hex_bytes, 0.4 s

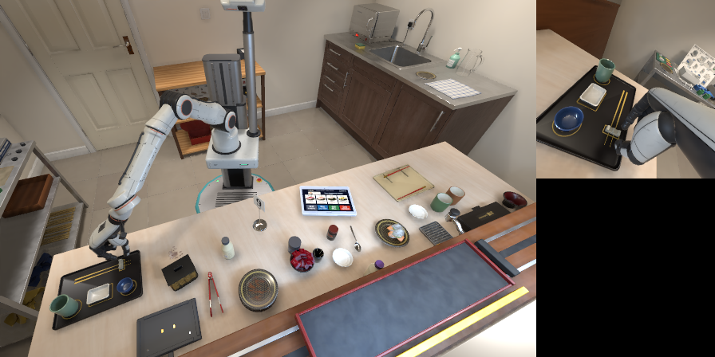R -617 931 461, 7 100 -6, -95 5 -30, 12, tips 21 43 176, 22 90 178, 9 62 105, -14 57 94, -30 56 85. Base. Camera 985, 0 72 70, 100 0 0

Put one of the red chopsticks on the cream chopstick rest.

80E7FC7F7800800800E9B800800800800800800800800800800800800800800800800800800
